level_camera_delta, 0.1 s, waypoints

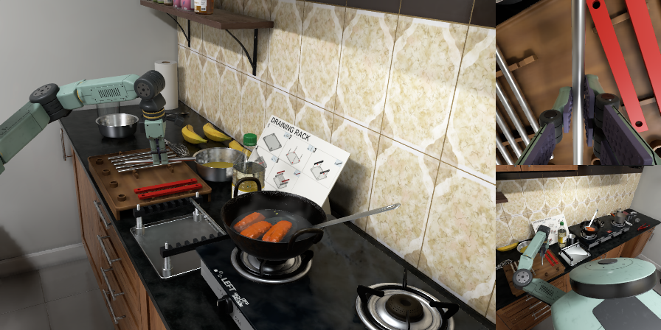R -253 570 1373, 6 98 18, 8 17 -98, 11. Base. Camera 699, 1 39 92, 100 -4 0

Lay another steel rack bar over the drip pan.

R530500441512526495495 B500500500
